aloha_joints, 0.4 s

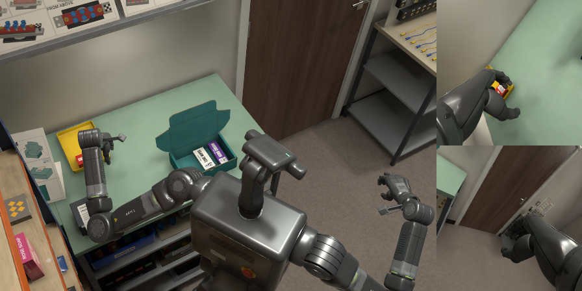R joints 13 45 5 108 76 -61 -26, 484 -304 1014, 34 25 -91, 73 54 42, 28, tips 15 26 124, 21 68 125, 4 68 125, -13 69 122, -28 71 109. L joints -44 35 82 108 63 -87 -4, 103 656 981, -5 -9 -99, -80 -60 9, 59, tips 15 -10 124, 24 -84 125, 6 -84 126, -10 -40 66, -21 -39 59. Torso joints 358. Base. Camera -584 -225 2360, 54 31 -78, 52 -86 2
[-0.766, 0.604, 1.427, 1.887, 1.098, -1.513, -0.068, 0.61, 0.015, -0.010, 0.124, 0.024, -0.084, 0.125, 0.006, -0.084, 0.126, -0.010, -0.040, 0.066, -0.021, -0.039, 0.059, 0.220, 0.782, 0.083, 1.877, 1.320, -1.068, -0.462, 0.29, 0.015, 0.026, 0.124, 0.021, 0.068, 0.125, 0.004, 0.068, 0.125, -0.013, 0.069, 0.122, -0.028, 0.071, 0.109, 0.358, 0.000, 0.000, 0.000]

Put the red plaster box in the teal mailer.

[-0.725, 0.783, 1.374, 1.612, 0.909, -1.479, 0.138, 0.61, 0.015, -0.010, 0.124, 0.024, -0.084, 0.125, 0.006, -0.084, 0.126, -0.010, -0.040, 0.066, -0.022, -0.039, 0.059, 0.220, 0.783, 0.083, 1.877, 1.320, -1.069, -0.461, 0.29, 0.015, 0.026, 0.124, 0.021, 0.068, 0.125, 0.004, 0.068, 0.125, -0.012, 0.068, 0.122, -0.028, 0.071, 0.109, 0.358, 0.000, 0.000, 0.000]
